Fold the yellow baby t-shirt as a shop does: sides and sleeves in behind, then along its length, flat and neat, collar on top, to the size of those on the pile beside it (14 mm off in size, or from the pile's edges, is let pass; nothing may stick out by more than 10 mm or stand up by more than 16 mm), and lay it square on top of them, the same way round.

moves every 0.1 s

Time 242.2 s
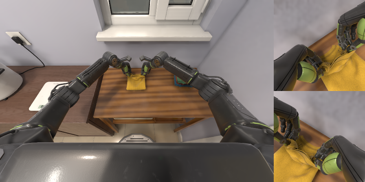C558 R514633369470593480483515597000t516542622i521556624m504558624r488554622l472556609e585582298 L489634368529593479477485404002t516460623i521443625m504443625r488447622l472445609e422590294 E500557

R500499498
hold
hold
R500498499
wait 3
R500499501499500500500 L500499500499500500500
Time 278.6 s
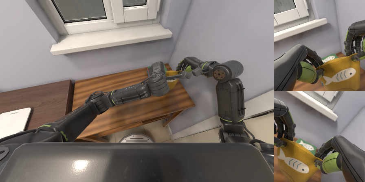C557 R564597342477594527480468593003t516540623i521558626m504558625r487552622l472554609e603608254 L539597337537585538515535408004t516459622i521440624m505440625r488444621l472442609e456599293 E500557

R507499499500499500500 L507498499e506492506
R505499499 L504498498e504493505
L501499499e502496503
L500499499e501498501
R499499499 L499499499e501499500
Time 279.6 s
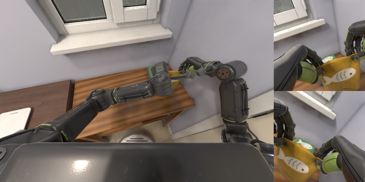C557 R567597342477594527479468593003t516540623i521558626m504558625r487552622l472554609e604607253 L542597337536585538516535408004t516459622i521440624m505440625r488444621l472442609e457596295 E500557

hold
L499499499500499500500
hold
hold
hold
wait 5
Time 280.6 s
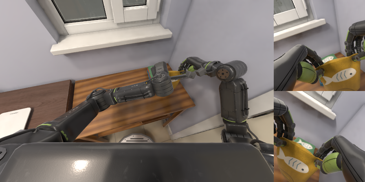C557 R567597342477594527479468593003t516540623i521558626m504558625r487552622l472554609e604607253 L542597337536585538516535408004t516459622i521440624m505440625r488444621l472442609e458596295 E500557

Re491507503
Re480513506
Re475514508 L498498499
R498499499e476512508
R498499499e485507505
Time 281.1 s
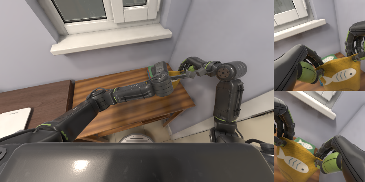C557 R567597342477594527480468593003t516540623i521558626m504558625r487552622l472554609e595613256 L542597337536585538516535408004t516459622i521440624m505440625r488444621l472442609e458596295 E500557

Re494502502
hold
hold
hold
hold
R498500502 L498500501e497497503
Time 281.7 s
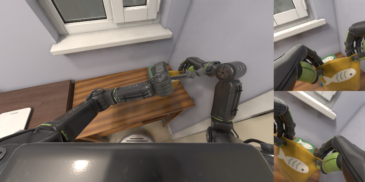C557 R567597342477594527480468593003t516540623i521558626m504558625r487552622l472554609e593614257 L542597337536585538516535408004t516459622i521440624m505440625r488444621l472442609e458596295 E500557

R498501504 L498501504e495495505
R498503505499499500500 L498502506e494494506
R498503506 L498503506500501499500e494493506
R497503507 L498503506e494493506
R497503507500500499500 L497502507499500500500e495493506
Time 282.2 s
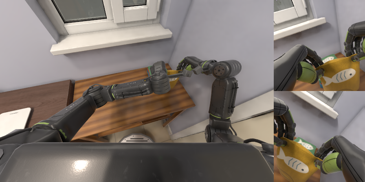C557 R566599346477594525479470593003t516540623i521558626m504558625r487552622l472554609e592613259 L541599340537585538516534407004t516459622i521440624m505440625r488444621l472442609e454593297 E500557

R497503507 L497502508e495492506
R497503508499500500500 L497503508499501500500e494493505
R497503509499500500500 L496503509e495495503
R497502510499500499500 L496503510499500500500e496498502
R497502510 L497502510499500499500e497498502
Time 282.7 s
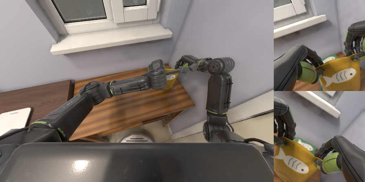C557 R565601352478595524478471593003t516540623i521558626m504558625r487552622l472554609e591612262 L540602346537586536515532407004t516459622i521440624m505440625r488444621l472442609e452590300 E500557

R497502510499500499500 L496502510e497498501
R496501511499500499500 L496501511499501500500e497498501
R496501511498500499500 L496501512498501500500
R496501512 L496500513498501500500
R496500512498500500500 L496500513498501500500
